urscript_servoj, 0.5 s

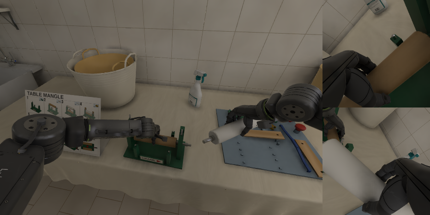R joints 110 82 -107 124 79 -56 24, 467 -299 282, 0 0 -100, 93 36 0, 40, tips 12 12 105, 19 64 105, 5 65 105, -11 66 102, -23 64 92. L joints 83 14 -113 79 48 -47 72, 593 -12 89, 0 2 -100, -95 31 1, 40, tips 13 -12 105, 18 -65 105, 4 -65 105, -10 -66 102, -23 -65 92. Torso joints 743. Base. Camera 141 -9 660, 77 -6 -63, -7 -100 0
servoj([1.9128, 1.4396, -1.8603, 2.1560, 1.3844, -0.9838, 0.4151]) # right
rq_move(128) # right
set_thumb([0.012, 0.012, 0.105]) # right
set_index([0.019, 0.064, 0.105]) # right
set_middle([0.005, 0.065, 0.105]) # right
set_ring([-0.011, 0.066, 0.102]) # right
set_little([-0.023, 0.064, 0.092]) # right
servoj([1.4530, 0.2481, -1.9648, 1.3859, 0.8431, -0.8143, 1.2496]) # left
rq_move(129) # left
set_thumb([0.013, -0.012, 0.105]) # left
set_index([0.018, -0.065, 0.105]) # left
set_middle([0.004, -0.065, 0.105]) # left
set_ring([-0.010, -0.066, 0.102]) # left
set_little([-0.023, -0.065, 0.092]) # left
set_torso([0.743])
set_base([0.000, 0.000, 0.0000])

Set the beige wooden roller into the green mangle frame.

servoj([1.9145, 1.4408, -1.8587, 2.1584, 1.3854, -0.9865, 0.4160]) # right
rq_move(174) # right
set_thumb([0.013, 0.056, 0.086]) # right
set_index([0.017, 0.042, 0.099]) # right
set_middle([0.004, 0.050, 0.101]) # right
set_ring([-0.010, 0.059, 0.101]) # right
set_little([-0.023, 0.061, 0.092]) # right
servoj([1.4294, 0.2424, -1.9700, 1.3694, 0.8169, -0.8004, 1.2628]) # left
rq_move(175) # left
set_thumb([0.014, -0.036, 0.099]) # left
set_index([0.017, -0.052, 0.103]) # left
set_middle([0.004, -0.058, 0.103]) # left
set_ring([-0.010, -0.063, 0.102]) # left
set_little([-0.022, -0.063, 0.092]) # left
set_torso([0.744])
set_base([0.000, 0.000, 0.0002])
